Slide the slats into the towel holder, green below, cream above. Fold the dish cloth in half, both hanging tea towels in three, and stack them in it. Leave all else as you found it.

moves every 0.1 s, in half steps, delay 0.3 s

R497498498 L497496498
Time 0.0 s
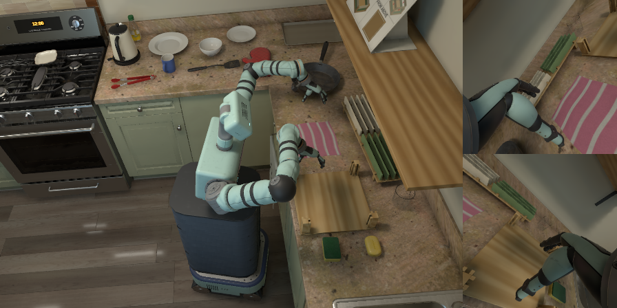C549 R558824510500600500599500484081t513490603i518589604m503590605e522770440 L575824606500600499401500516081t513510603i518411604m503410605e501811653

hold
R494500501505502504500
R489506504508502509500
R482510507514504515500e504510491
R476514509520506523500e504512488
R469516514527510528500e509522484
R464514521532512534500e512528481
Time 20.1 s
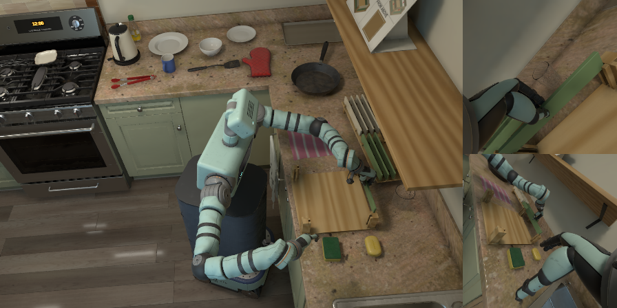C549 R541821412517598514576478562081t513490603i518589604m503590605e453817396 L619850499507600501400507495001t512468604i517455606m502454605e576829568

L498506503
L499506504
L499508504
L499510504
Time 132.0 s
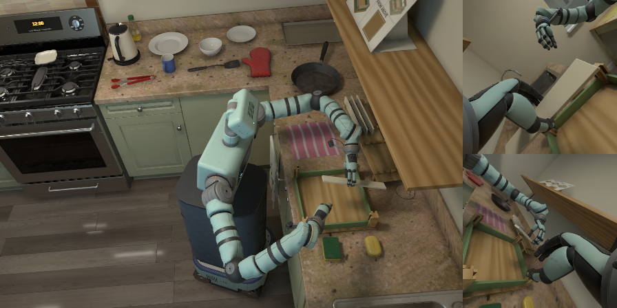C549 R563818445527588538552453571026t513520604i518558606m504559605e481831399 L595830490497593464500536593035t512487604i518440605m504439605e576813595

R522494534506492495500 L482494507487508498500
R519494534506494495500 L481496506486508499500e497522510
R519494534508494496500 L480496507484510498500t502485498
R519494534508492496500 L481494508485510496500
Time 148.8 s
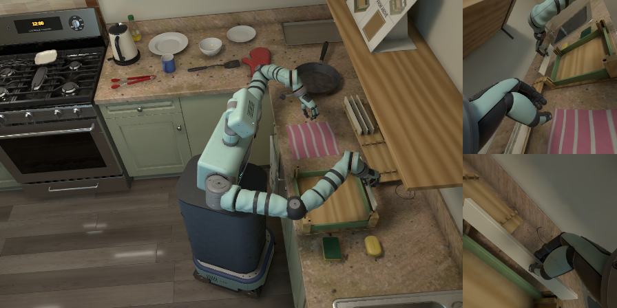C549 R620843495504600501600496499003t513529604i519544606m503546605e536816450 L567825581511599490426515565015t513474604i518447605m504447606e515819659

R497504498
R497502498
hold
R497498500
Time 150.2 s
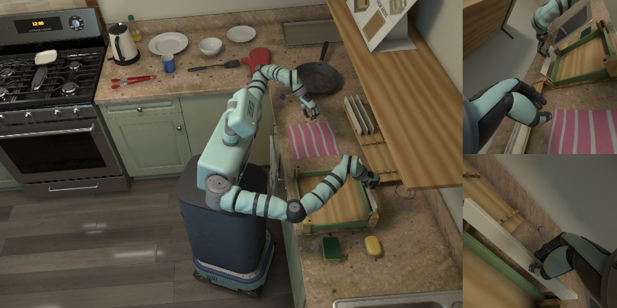C549 R620846494506600501600494501003t513529604i519544606m503546605e535818449 L567825581511599490426515565015t513474604i518447605m504447606e515819659

R497506498
R497506498
hold
hold
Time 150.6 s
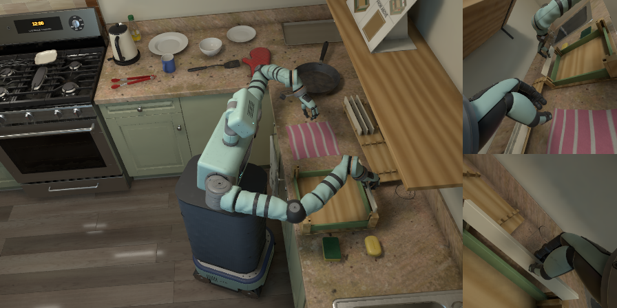C549 R620847494506600501600494501003t513529604i519544606m503546605e535819449 L567825581511599490426515565015t513474604i518447605m504447606e515819659

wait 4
R496496499501500498500
R497494500
R497494500503498500500
R497494500504498501500
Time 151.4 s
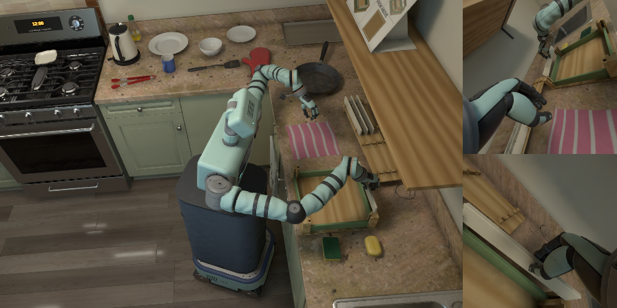C549 R620849494506600501600494501003t514529604i519544606m503546605e535819448 L567825581511599490426515565015t513474604i518447605m504447606e515819659

R496494499
R496492499503500500500
R497492500504500498500
hold
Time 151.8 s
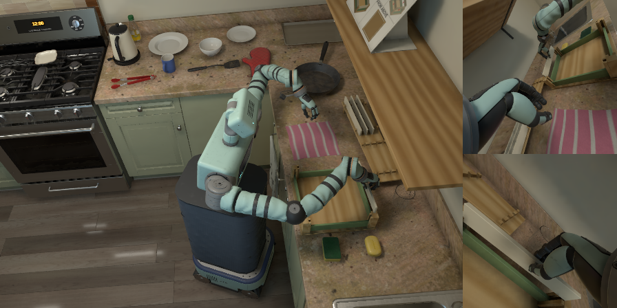C549 R620848494507600503600493501003t514529604i519544606m503546605e535819448 L567825581511599490426515565015t513474604i518447605m504447606e515819659

R496494499503500500500
hold
R497496500502500501500
hold
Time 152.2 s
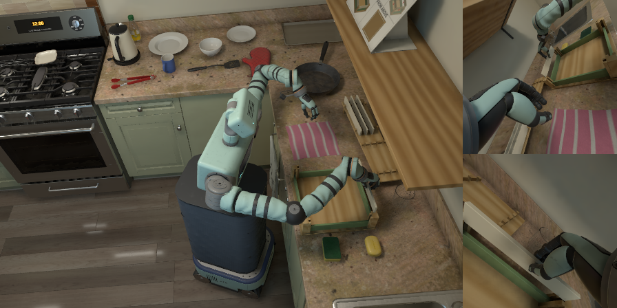C549 R620848495507600505600493501003t514529604i519544606m503546605e535820448 L567825581511599490426515565015t513474604i518447605m504447606e515819659

R497496498
R497496498
hold
hold
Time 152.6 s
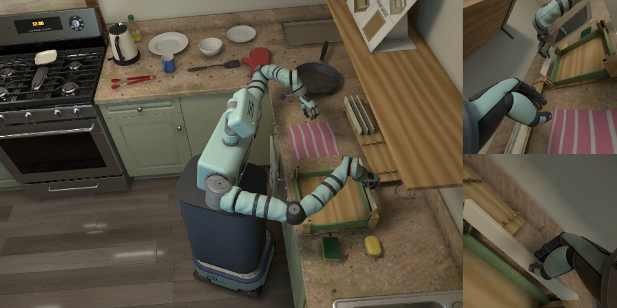C549 R620847495507600506600493501003t514529604i519544606m503546605e535819448 L567825581511599490426515565015t513474604i518447605m504447606e515819659

R497496498
R496498495
R498498493
hold
R497498498
R497502498
R497504498498500499500
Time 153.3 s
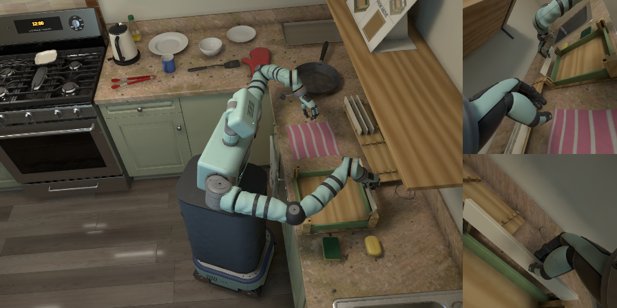C549 R620847494507600506600493501003t514529604i519544606m503546605e535820447 L567825581511599490426515565015t513474604i518447605m504447606e515819659

R497504498
R497504498
R497504498498500499500
R497504498
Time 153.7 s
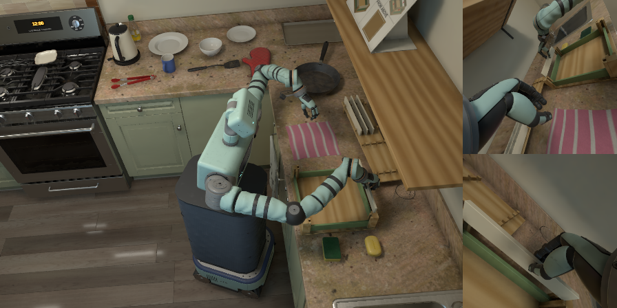C549 R620848494507600506600493501003t514529604i520544606m503546605e535820447 L567825581511599490426515565015t513474604i518447605m504447606e515819659

Rt501515495i497487494m501496498
hold
R498496496
hold
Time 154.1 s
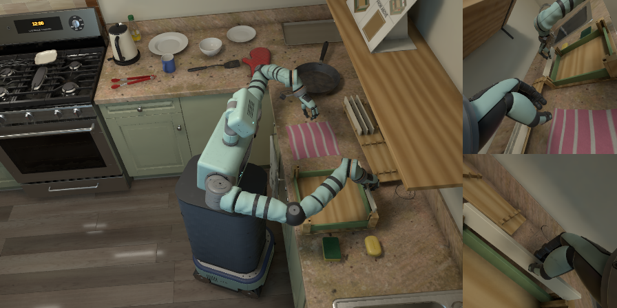C549 R620850495507600504600493501003t514529604i520544606m503546605e535821447 L567825581511599490426515565015t513474604i518447605m504447606e515819659

hold
hold
R497500498
R497504498497502500500
R497506498
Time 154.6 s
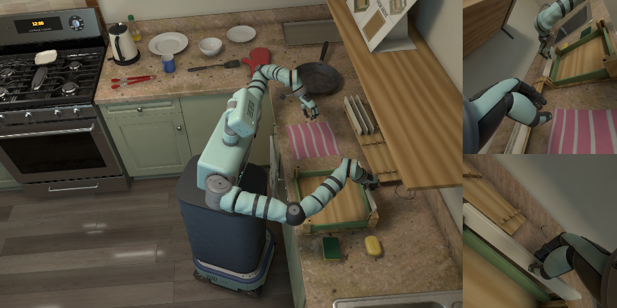C549 R620850495507600504600493501003t514529604i519544606m504546605e535821447 L567825581511599490426515565015t513474604i518447605m504447606e515819659

R497508498
R498508496
R498510496
R497498498
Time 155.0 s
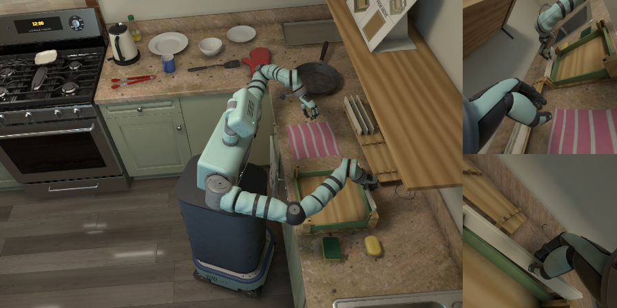C549 R620851495507600503600493501003t514529604i519544606m504546605e535821448 L567825581511599490426515565015t513474604i518447605m504447606e515819659

Ri498488495m500497499
hold
hold
hold
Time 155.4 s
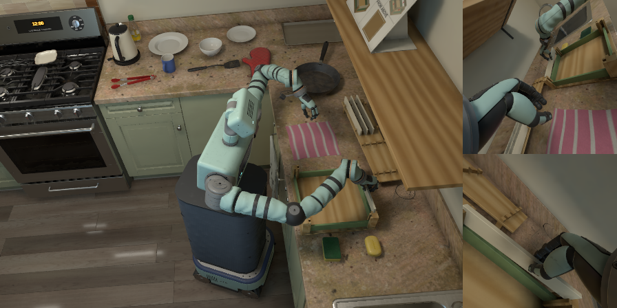C549 R620853495507600503600493501004t514529604i519544606m504546605e535822448 L567825581511599490426515565015t513474604i518447605m504447606e515819659

hold
hold
R497494498503498500500
hold
R497494498506500499500
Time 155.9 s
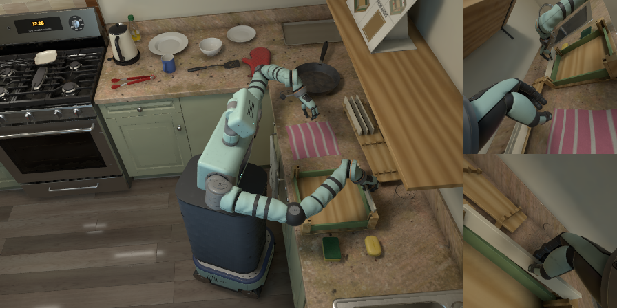C549 R620853495507600503600493500004t514529605i521544606m504546605e535822448 L567825581511599490426515565015t513474604i518447605m504447606e515819659

R497496498507500500500
R497496498507500500500
R497496498507500500500
R498498499
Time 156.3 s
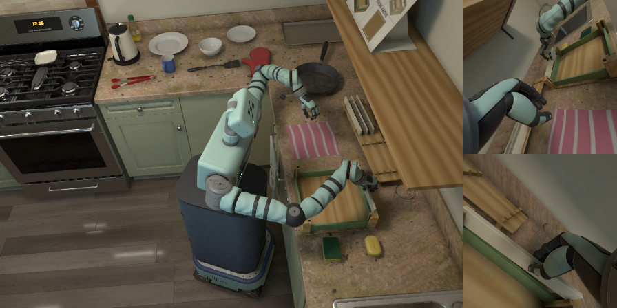C549 R620853495507600505600493501004t514529605i521544606m504546605e535822447 L567825581511599490426515565015t513474604i518447605m504447606e515819659

R498498499503500500500
hold
hold
hold
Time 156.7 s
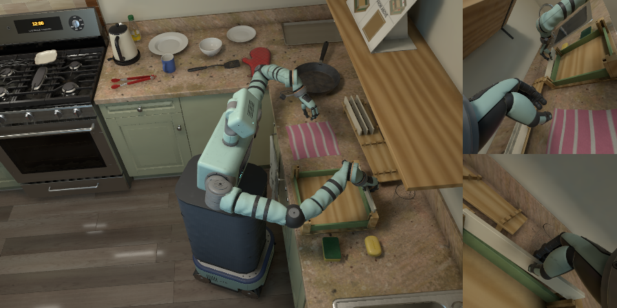C549 R620853495507599510600493500004t514528605i521543606m504545605e534823446 L567825581511599490426515565015t513474604i518447605m504447606e515819659

hold
R497500498
R497502498
R497506498
R497510498497500500500
R497512498494500501500
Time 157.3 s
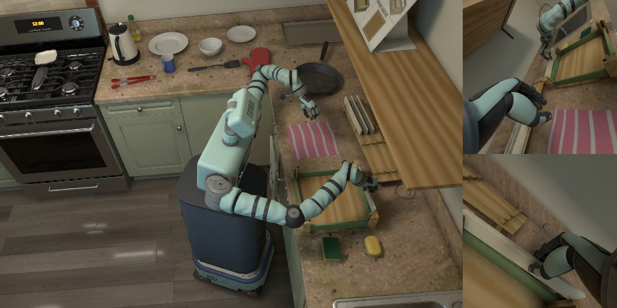C549 R620853495507599510600493500003t514529605i521543606m504545605e534824446 L567825581511599490426515565015t513474604i518447605m504447606e515819659

R497514498494500501500
R498498499500500500500
R500494497500500500500
hold
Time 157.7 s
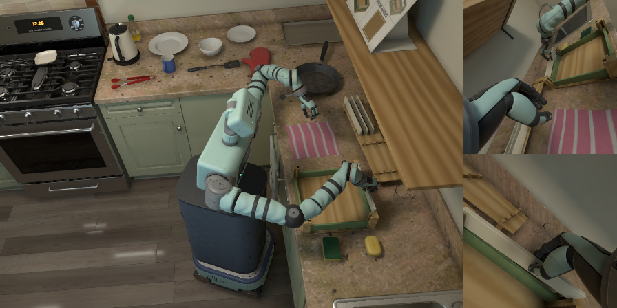C549 R620853495507599508600493500003t514529604i521544606m504546605e534824447 L567825581512599490426515565015t513474604i518447605m504447606e515819659

hold
hold
hold
Rt502514495m500498499
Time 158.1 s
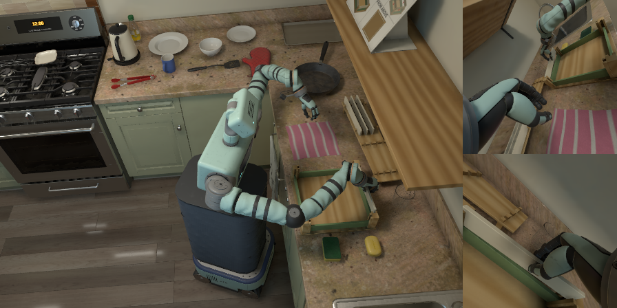C549 R620854494506600508600494500004t514528605i521543606m504545605e535824447 L567825581511599490426515565015t513474604i518447605m504447606e515819659

R497494498498500499500t501506499i498496499m500499500
Rt500499500i500501500m500501500
Ri500501500m500501500
Rt500499499i501503500m500502499
R496496499t500499500i501503500m500503500
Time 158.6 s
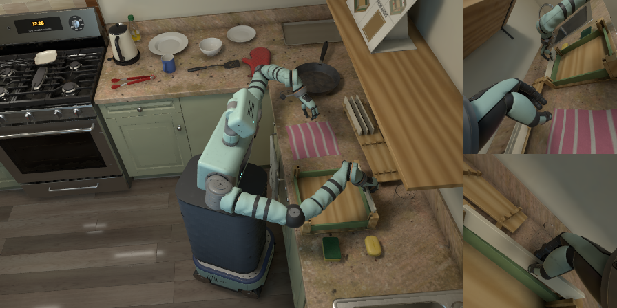C549 R620854494507600507600493500005t514528605i520544606m504546605e535824447 L567825581511599490426515565015t513474604i518447605m504447606e515819659

Rt500496499i501507499m500505500
Rt499495500i501511498m500507501
Rt499497500i498513498
Rt499501500i498507500
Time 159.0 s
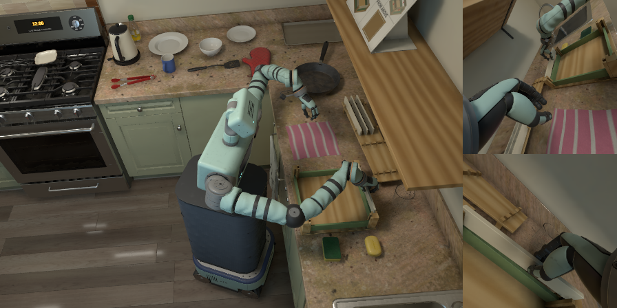C549 R620854494507600507600493500008t514526605i520544606m504548605e535823447 L567825581511599490426515565015t513474604i518447605m504447606e515819659

Ri497502501
hold
Ri499499500
Ri500499500
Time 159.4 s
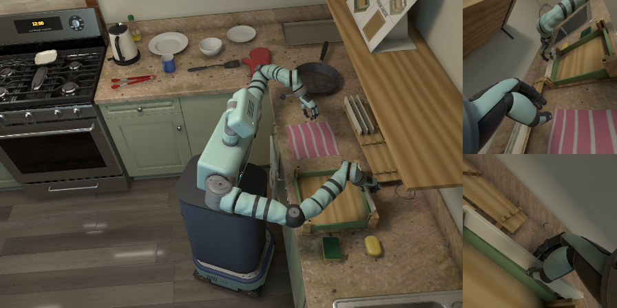C549 R620853494507600507600493500020t513523605i519556605m504555606e535823447 L567825581511599490426515565015t513474604i518447605m504447606e515819659

Ri500499500
R497496498
R496496492
R498496486499498502500
R498494479
R496494472497498500500
R497494468497498500500
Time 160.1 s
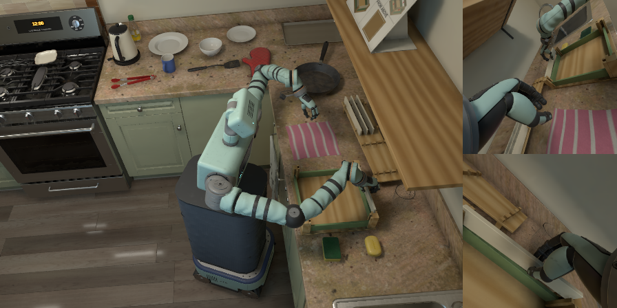C549 R620853494507600507600493500019t513524604i518555605m504555606e534823446 L567825581511599490426515565015t513474604i518447605m504447606e515819659

R499494464496496502500
R499494464496496502500
R498492463496498502500
R498492466496498502500
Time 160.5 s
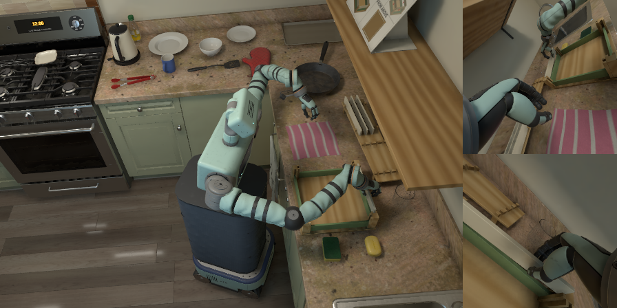C549 R620853488506600505600494502018t513524604i518555605m504555606e533823444 L567825581511599490426515565015t513474604i518447605m504447606e515819659

R498494469497498500500
R498494473497498500500
R497494480
R498496489
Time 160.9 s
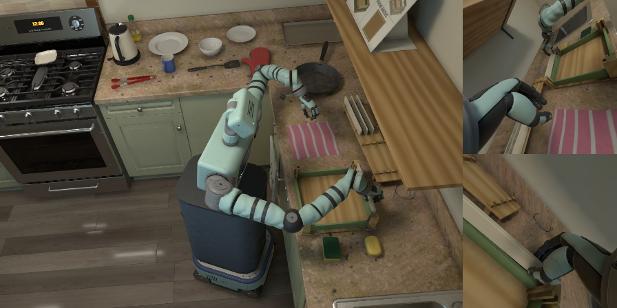C549 R621852480504600502600496505018t513524604i518555605m504555606e532823441 L567825581511599490426515565015t513474604i518447605m504447606e515819659

hold
hold
R496496499t500501500i500498500m499498500
Rt500505500i500495500m499494500
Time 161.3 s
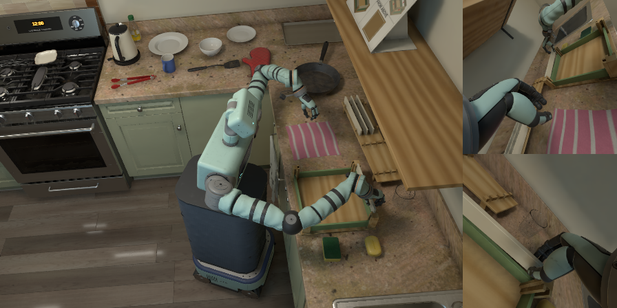C549 R621852476504600501600496506018t513524604i518555605m504555606e532822439 L567825581511599490426515565015t513474604i518447605m504447606e515819659

Ri500494500
Rt500505500i500494500m500494500
Rt500504500i500494500m500494500
Rt500504500i500494500m500494500
Rt500502499i500497499m500498499
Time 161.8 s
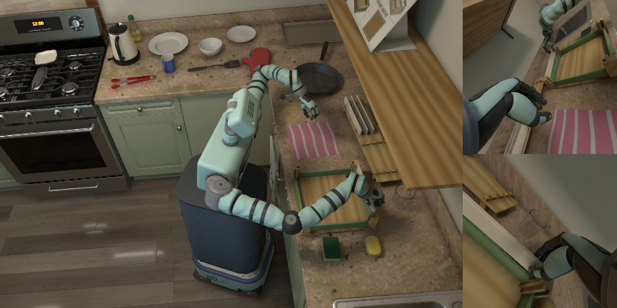C549 R621852476504600501600496506011t513527604i518551606m503550606e532822439 L567825581511599490426515565015t513474604i518447605m504447606e515819659

Rt501511496i499493496m501496497
Rt502519492i499489494m501494495
Rt502522491i499487494m501492496
hold
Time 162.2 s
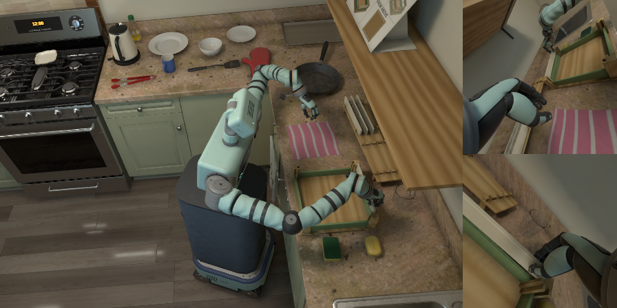C549 R621852476504600501600496506005t513529605i518546606m503546607e532822439 L567825581511599490426515565015t513474604i518447605m504447606e515819659

Ri498487494
hold
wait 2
R496502499
R496506499
